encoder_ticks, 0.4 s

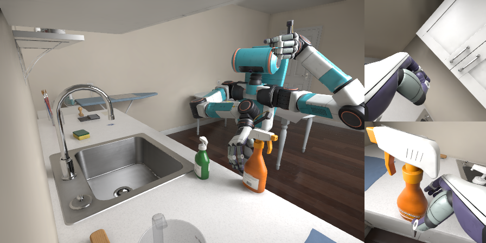R joints 83 -7 -80 87 36 -81 108, 505 287 998, 5 48 -87, 99 -10 0, 74, tips 15 3 122, 21 92 122, 4 92 123, -12 93 120, -28 92 103. L joints 91 66 -29 134 48 -93 136, 458 271 1410, 87 -49 -7, -50 -87 -5, 0, tips 22 -45 80, 18 -50 119, 6 -36 87, -9 -31 78, -20 -32 71. Torso joints 371. Camera 1077 628 1355, -58 -75 -30, -79 61 0
2992,1964,1136,3042,2463,1129,3278,74,15,3,122,21,92,122,4,92,123,-12,93,120,-28,92,103,3087,2799,1721,3570,2589,992,3600,0,22,-45,80,18,-50,119,6,-36,87,-9,-31,78,-20,-32,71,371

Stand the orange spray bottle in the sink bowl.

3030,1895,1074,2936,2493,1199,3314,74,15,3,122,21,92,122,4,92,123,-12,93,120,-28,92,104,3089,2798,1721,3568,2590,992,3598,0,22,-45,80,18,-50,120,6,-36,87,-9,-31,78,-19,-32,72,371
